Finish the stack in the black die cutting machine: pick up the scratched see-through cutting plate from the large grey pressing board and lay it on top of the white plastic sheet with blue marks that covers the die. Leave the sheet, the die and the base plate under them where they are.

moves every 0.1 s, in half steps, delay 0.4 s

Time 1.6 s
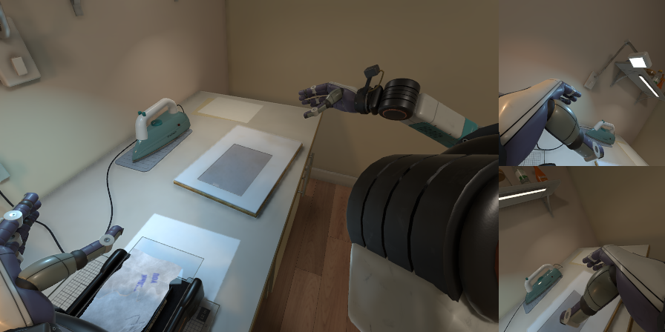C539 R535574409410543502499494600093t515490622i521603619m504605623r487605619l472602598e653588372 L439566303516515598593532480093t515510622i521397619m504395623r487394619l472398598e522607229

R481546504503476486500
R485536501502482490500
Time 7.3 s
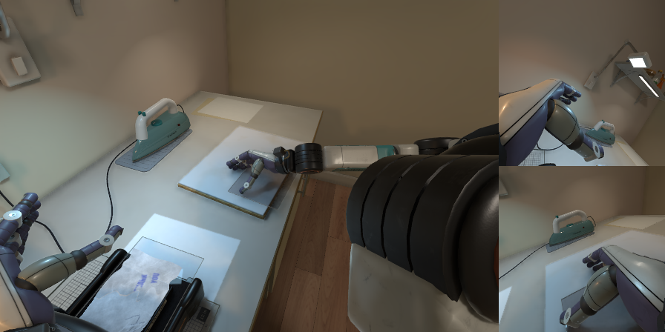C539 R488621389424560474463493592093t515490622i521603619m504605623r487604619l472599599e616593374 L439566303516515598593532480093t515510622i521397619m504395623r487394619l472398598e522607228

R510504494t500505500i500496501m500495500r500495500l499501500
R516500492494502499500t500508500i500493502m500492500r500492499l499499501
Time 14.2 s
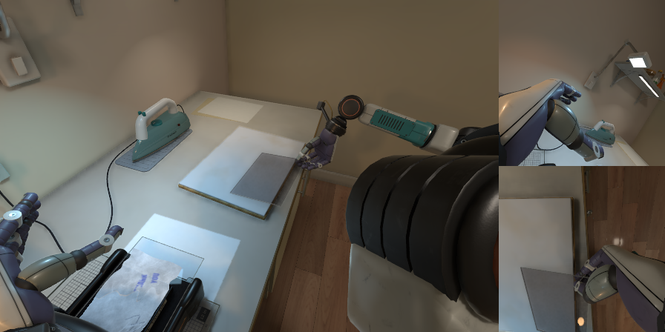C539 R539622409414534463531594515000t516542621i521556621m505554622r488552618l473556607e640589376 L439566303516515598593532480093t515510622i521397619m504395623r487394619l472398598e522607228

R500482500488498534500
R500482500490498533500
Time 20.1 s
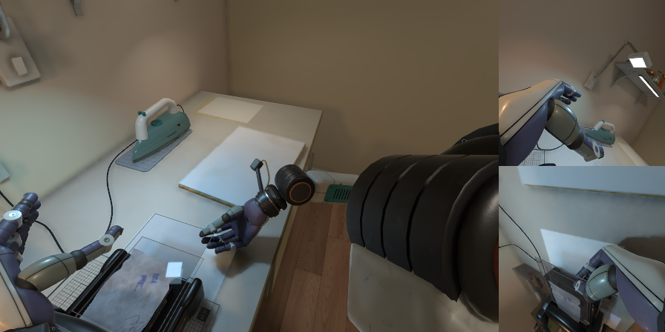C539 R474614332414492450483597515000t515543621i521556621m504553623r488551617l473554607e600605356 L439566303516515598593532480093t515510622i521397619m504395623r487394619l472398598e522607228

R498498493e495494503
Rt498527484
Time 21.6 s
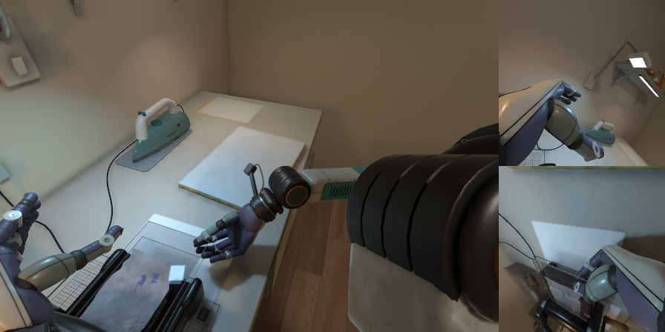C539 R472614326413494450489599507002t516540621i521559622m504556623r488553617l473556607e596599362 L439566303516515598593532480093t515510622i521397619m504395623r487394619l472398598e522607228

R505498503m500498501
R507502506m500498501
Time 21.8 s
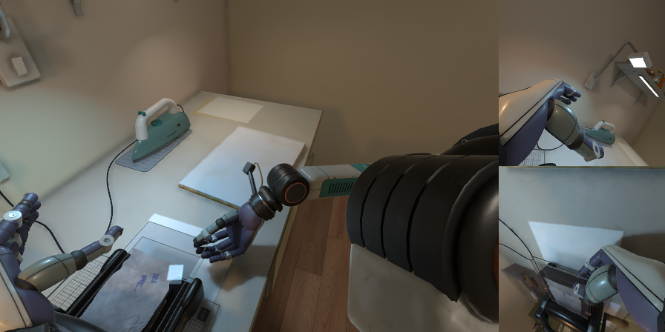C539 R472613326413495451493600504011t515536622i521563623m504561623r488558618l473560608e595597363 L439566303516515598593532480093t515510622i521397619m504395623r487394619l472398598e522607228

R510504511m500499500
R511502523
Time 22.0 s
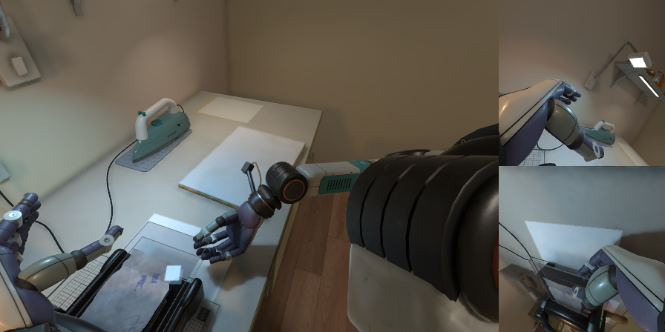C539 R472613327413496450495600501018t514532621i521565623m504565623r488563619l473563608e594595365 L439566303516515598593532480093t515510622i521397619m504395623r487394619l472398598e522607228

R512500536
R511498542
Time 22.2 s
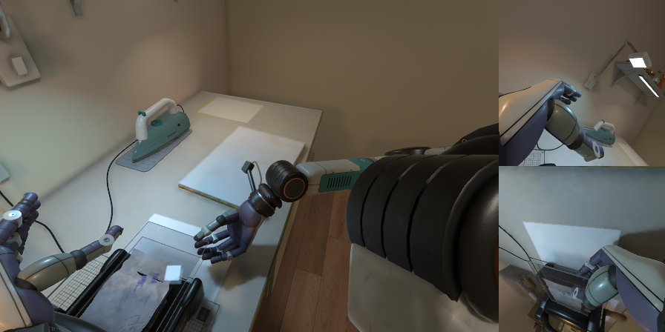C539 R473613327413496450496600500018t515532621i521564623m504565623r488564619l473566608e594594366 L439566303516515598593532480093t515510622i521397619m504395623r487394619l472398598e522607228

R507498541
R486496534498500500500
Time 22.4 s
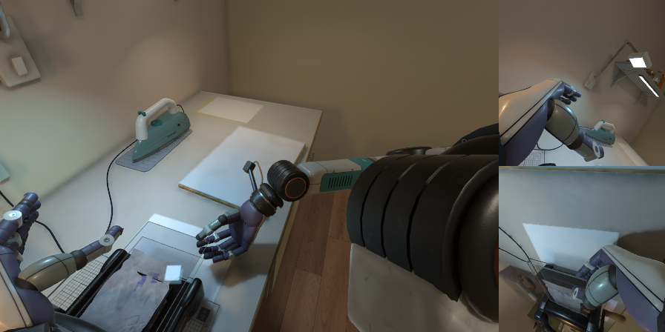C539 R473614328413496450496600500017t515531621i521564623m504564623r488564620l473566608e596594366 L439566303516515598593532480093t515510622i521397619m504395623r487394619l472398598e522607228

R461492526e463468510
R448490518e449450516
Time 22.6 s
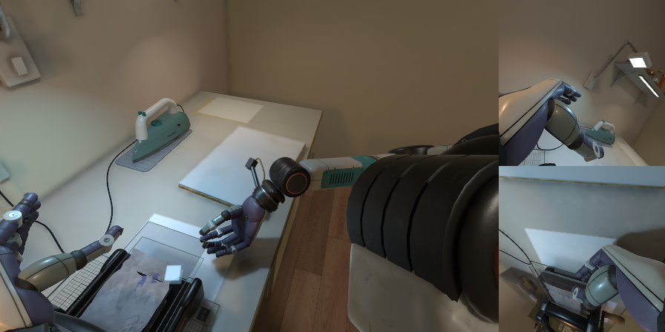C539 R475614332413496450496600500017t514531621i521564623m504564623r488564620l473566608e597594368 L439566303516515598593532480093t515510622i521397619m504395623r487394619l472398598e522607228

R448490518500500498500e446450512
R450492519499500498500e450464496
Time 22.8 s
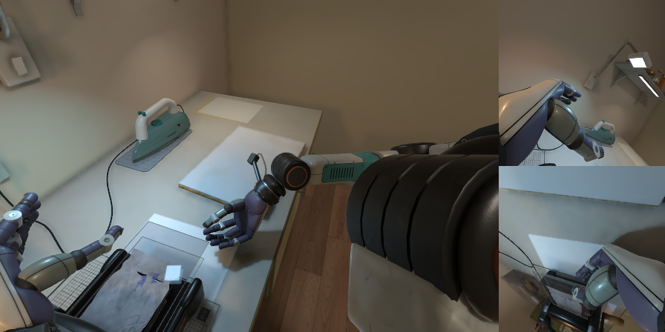C539 R476614336413496450496600500017t514531621i521564623m504564623r488564620l473566608e599593369 L439566303516515598593532480093t515510622i521397619m504395623r487394619l472398598e522607228

R451492517e452478484
R462492512e464484487
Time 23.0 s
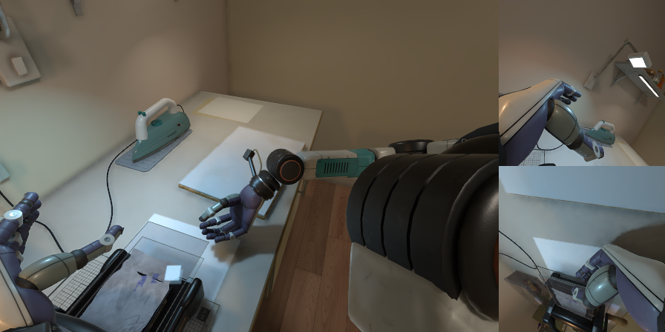C539 R471613340413496450496600499017t514531621i521564623m504564623r488564620l473566608e595590370 L439566303516515598593532480093t515510622i521397619m504395623r487394619l472398598e522607229

R478494507e477484494
R489496503e488490497
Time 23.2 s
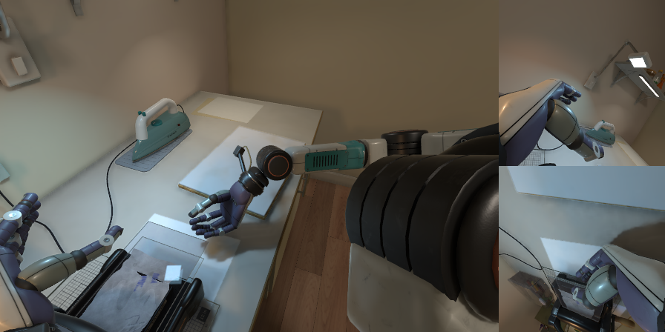C539 R466612342413496450497600499017t515531621i521564623m504564623r488564620l473566608e589584371 L439566303516515598593532480093t515510622i521397619m504395623r487394619l472398598e522607228

Re496498499
hold
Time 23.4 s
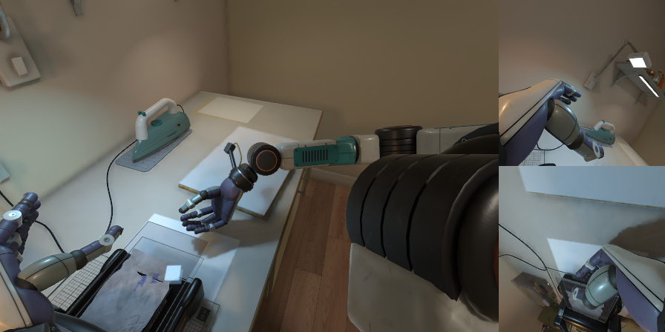C539 R460611344414496450497600498017t515531621i521564623m504564623r488564620l473566608e584582370 L439566303516515598593532480093t515510622i521397619m504395623r487394619l472398598e522607228

R502500500
hold
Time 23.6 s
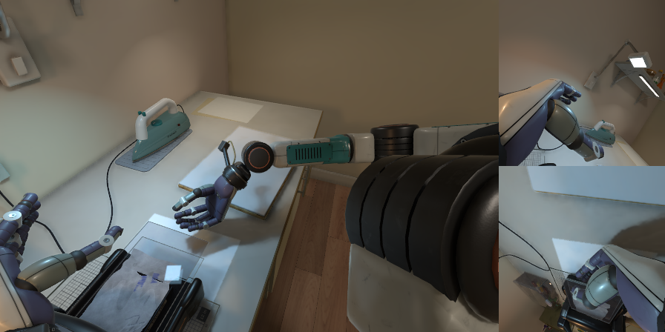C539 R457610345413496450497600498017t515531621i521564623m504564623r488564620l473566608e581580369 L439566303516515598593532480093t515510622i521397619m504395623r487394619l472398598e522607228

hold
R498500493
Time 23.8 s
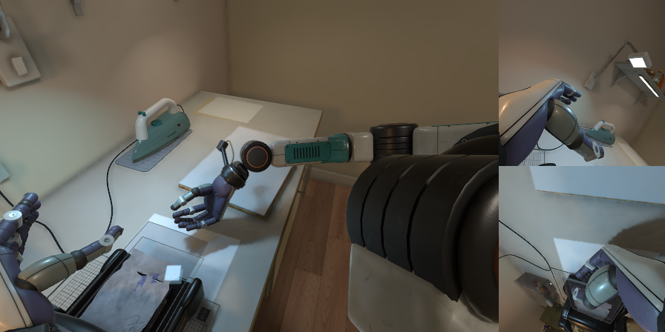C539 R457610345413496450497600498017t515531621i521564623m504564623r488564620l473566608e580580369 L439566303516515598593532480093t515510622i521397619m504395623r487394619l472398598e522607228

R493498486
R492498482
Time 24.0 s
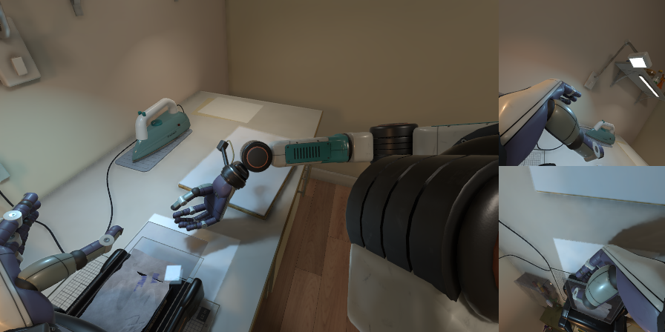C539 R457610345413496450497600498017t515531621i521564623m504564623r488564620l473566608e580580369 L439566303516515598593532480093t515510622i521397619m504395623r487394619l472398598e522607228

R494500482
R496500483
R495498485
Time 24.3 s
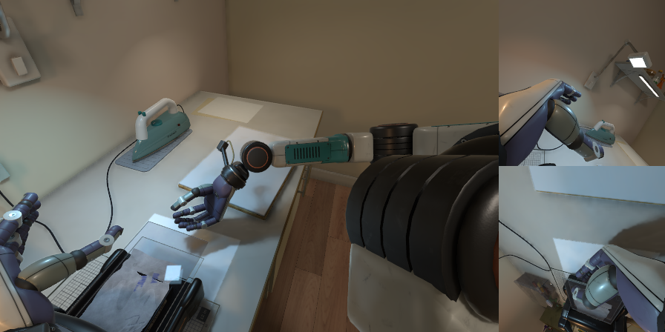C539 R457610344413496450497600498017t515531621i521564623m504564623r488564620l473566608e580580369 L439566303516515598593532480093t515510622i521397619m504395623r487394619l472398598e522607228

hold
R500500498
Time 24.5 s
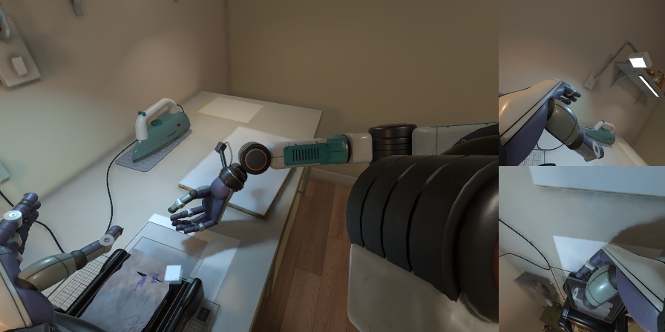C539 R456610342413496450497600498017t515531621i521564623m504564623r488564620l473566608e579580368 L439566303516515598593532480093t515510622i521397619m504395623r487394619l472398598e522607228

hold
hold
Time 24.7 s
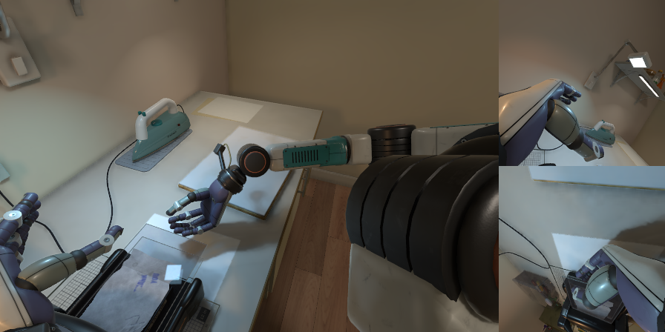C539 R455610340413496450497600498017t515531621i521564623m504564623r488564620l473566608e578580367 L439566303516515598593532480093t515510622i521397619m504395623r487394619l472398598e522607228

R505498512t500498501i500502500m500502500r499502500l499502500
R510494525t500494501i500506500m500506500r499506500l499506500
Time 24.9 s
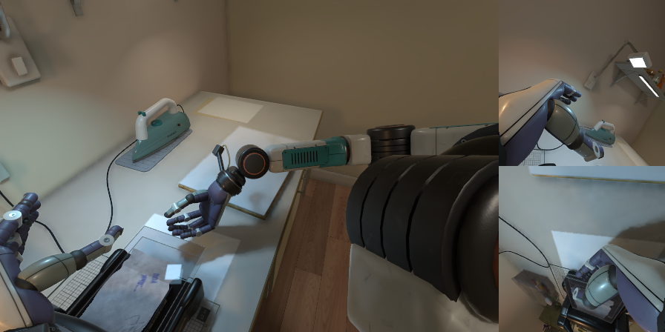C539 R455610339413496450497600498017t515531621i521564623m504564623r488564620l473566608e578580367 L439566303516515598593532480093t515510622i521397619m504395623r487394619l472398598e522607228

R524480537500502498500t501491500i500509500m500509500r500509500l500507500
R538466540503504495500t501490500i500510500m500510500r500510500l501508500
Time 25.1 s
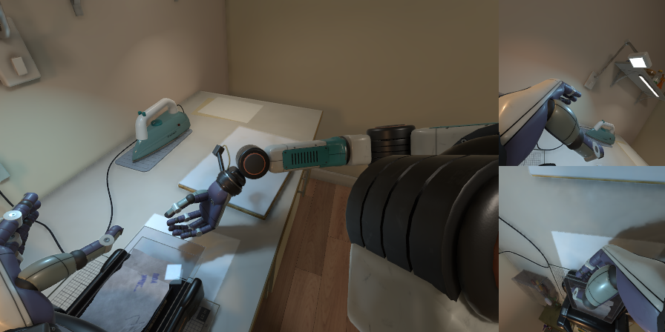C539 R455610339413496450497600498017t515531621i521564623m504564623r488564620l473566608e578580367 L439566303516515598593532480093t515510622i521397619m504395623r487394619l472398598e522607228

R553450537504508491500t500489500i500511500m500511500r500510500l501508499e545456554
R560440531505510489500t500489500i500511500m500511500r500511500l500511498e550442559
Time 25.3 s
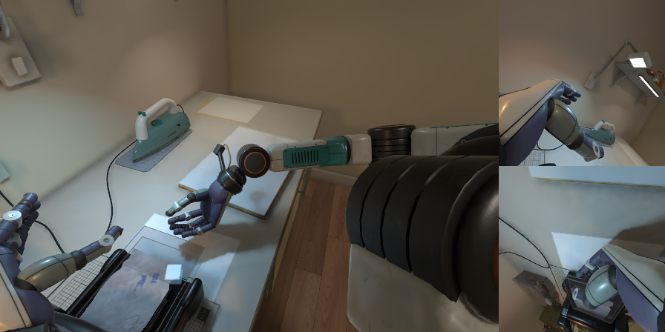C539 R455610341413497450497600498020t514530622i521565623m504565623r487565620l473567608e579580367 L439566303516515598593532480093t515510622i521397619m504395623r487394619l472398598e522607228

R557440526507510489500t500488500i500511500m500511500r500511500l500509498e544448548
R549450520505508489500t500488500i500511499m500511500r500511500l500508498e537460536
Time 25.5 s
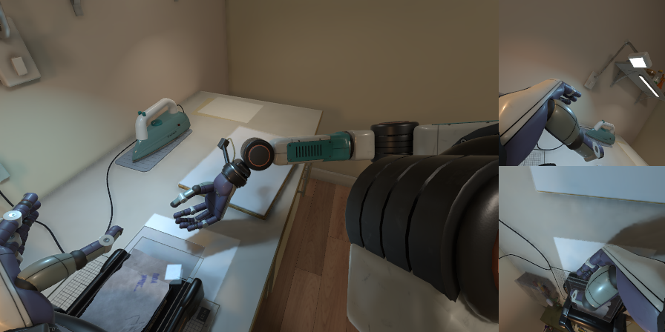C539 R459608345413498451498600499031t515525622i521571623m504571623r487572620l473572608e581579370 L439566303516515598593532480093t515510622i521397619m504395623r487394619l472398598e522607228

R534462514504504493500t500489500i500511499m500511500r500511500l500508498e525470523
R520478509503502497500t500489500i500510498m500511500r500509500l500508497e515482514
